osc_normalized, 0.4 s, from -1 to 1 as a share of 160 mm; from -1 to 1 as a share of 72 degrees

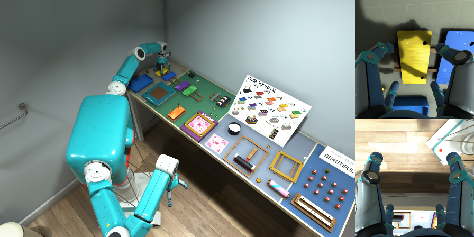R 352 -300 248, 1 -1 -100, 0 100 -1, 126, tips 0 -73 123, 72 0 123, 0 72 123, -72 0 123. L 306 803 40, -1 1 -100, 100 -7 -1, 93, tips 0 53 123, 53 0 123, 0 -53 123, -54 0 123. Base. Camera 379 -676 1194, 2 63 -77, 100 -4 -1

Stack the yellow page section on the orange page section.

[0.000, 0.000, 0.000, 0.000, 0.000, 0.000, -1.00, 0.000, 0.000, 0.000, 0.000, 0.000, 0.000, 0.000, 0.000, 0.000, 0.000, 0.000, 0.000, -0.003, 0.000, -0.094, 0.000, 0.000, 0.000, -0.05, 0.000, -0.073, -0.001, -0.103, 0.000, 0.001, 0.000, 0.100, 0.001, 0.102, 0.000, -0.001, 0.000, 0.000, 0.000]
